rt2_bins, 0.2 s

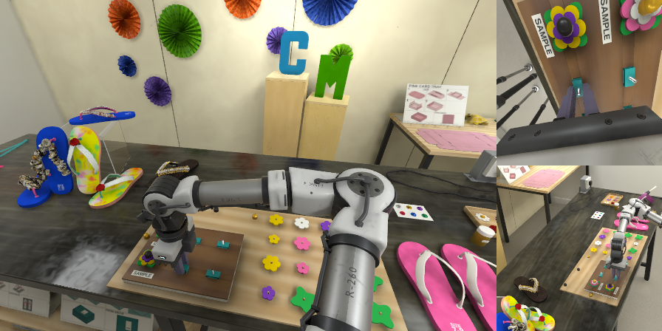R 521 304 46, -1 0 -100, 99 16 -1, 15. Base. Camera 254 30 555, 80 29 -53, 34 -94 0

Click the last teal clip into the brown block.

0 128 128 128 128 127 128 255 128 128 128
